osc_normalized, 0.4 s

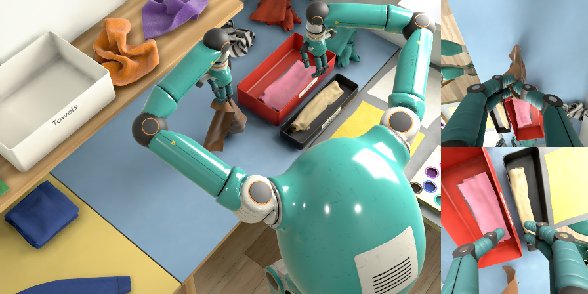R 497 -225 184, -4 0 -100, -99 -11 4, 32, tips 0 -25 145, 12 24 147, -12 24 147. L 467 136 284, 2 -1 -100, 99 12 1, 0, tips 0 6 143, 12 -8 145, -12 -7 145. Base. Camera -539 610 1614, 52 -24 -82, -47 -88 -4

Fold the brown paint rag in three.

[-0.133, 0.066, 0.023, -0.006, -0.002, -0.062, 0.49, 0.000, 0.000, 0.000, 0.000, 0.000, 0.000, 0.000, 0.000, 0.000, -0.011, -0.084, 0.247, 0.001, -0.026, -0.063, 0.99, 0.000, 0.000, 0.000, 0.000, 0.000, 0.000, 0.000, 0.000, 0.000, 0.000, 0.000, 0.000]
